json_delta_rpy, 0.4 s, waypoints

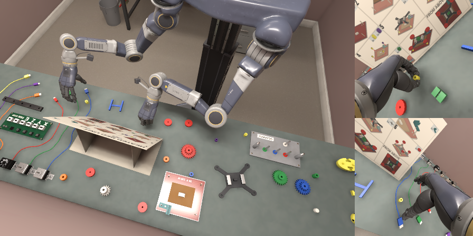R 468 -501 114, 0 0 -100, 96 29 0, 96, tips 15 -12 123, 21 106 124, 4 106 125, -13 107 122, -28 104 102. L 396 -151 36, 0 0 -100, -100 -3 0, 12, tips 15 -30 125, 24 -55 126, 6 -58 125, -10 -40 66, -22 -39 59. Base. Camera 726 193 921, -42 -21 -88, -50 86 3

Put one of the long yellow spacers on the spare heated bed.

{"right": {"position": {"x": 0.4, "y": 0.3, "z": -1.3}}, "left": {"position": {"x": 2.1, "y": 36.0, "z": 70.0}, "rotation": {"roll": 0.1, "pitch": 0.0, "yaw": -5.5}, "grip": 0.00, "thumb": {"thumb_x": 0.8, "thumb_y": -9.5, "thumb_z": -2.0}, "index": {"index_x": -1.0, "index_y": 2.3, "index_z": -1.8}, "middle": {"middle_x": 0.0, "middle_y": 3.0, "middle_z": -1.0}, "ring": {"ring_x": 0.0, "ring_y": 0.0, "ring_z": -3.0}, "little": {"little_x": 1.0, "little_y": 0.0, "little_z": -2.0}}, "base": {"forward": 0.3, "left": -0.4, "turn_left": 0.0}}
